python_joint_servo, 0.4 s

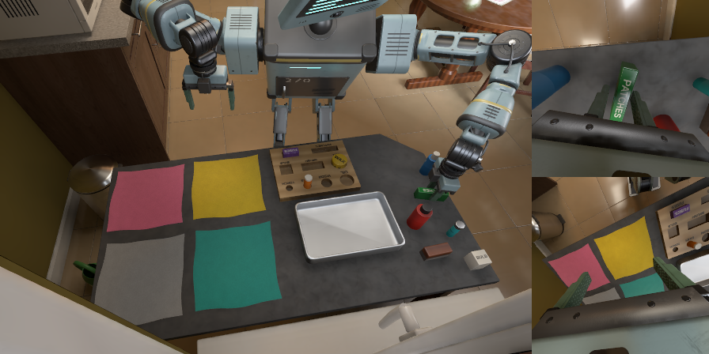R joints 22 120 37 125 -53 90 -132, 370 -320 312, 0 0 -100, 0 100 0, 110. L joints -22 121 27 105 101 -55 -64, 479 414 32, 0 -1 -100, 99 -11 0, 38. Torso joints 296. Base. Camera 1067 -126 925, -58 -3 -81, -3 100 -1
right.servo_j([0.380, 2.100, 0.640, 2.174, -0.933, 1.565, -2.311])
right.gripper.move(0.110)
left.servo_j([-0.379, 2.116, 0.472, 1.828, 1.764, -0.953, -1.111])
left.gripper.move(0.038)
torso.move(0.296)
base.move(0.000, 0.000, 0.000)

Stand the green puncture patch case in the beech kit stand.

left.gripper.move(0.032)
